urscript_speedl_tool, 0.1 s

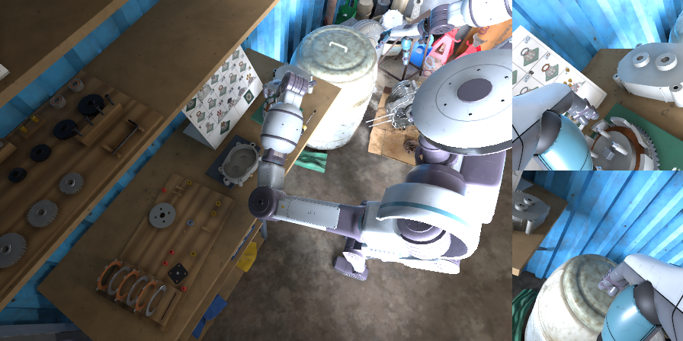R 566 1033 1074, 1 100 0, -68 0 73, 119, tips 21 -14 152, 30 130 154, 6 130 155. L 37 1097 859, -7 100 -6, 53 -2 -85, 119, tips 21 14 152, 34 -129 154, 9 -130 155. Base. Camera 1185, -5 90 43, 100 5 0

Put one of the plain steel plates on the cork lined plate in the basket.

speedl(in_tool([0.000, 0.000, 0.000, 0.00, 0.00, 0.00]), a=5) # right
rq_move(0) # right
set_thumb([0.000, 0.000, 0.000]) # right
set_index([0.000, 0.000, 0.000]) # right
set_middle([0.000, 0.000, 0.000]) # right
speedl(in_tool([-0.014, 0.005, -0.054, 0.00, 0.06, -0.09]), a=5) # left
rq_move(1) # left
set_thumb([0.000, 0.000, 0.000]) # left
set_index([0.000, 0.000, 0.000]) # left
set_middle([0.000, 0.000, 0.000]) # left
set_base([0.000, 0.000, 0.00])
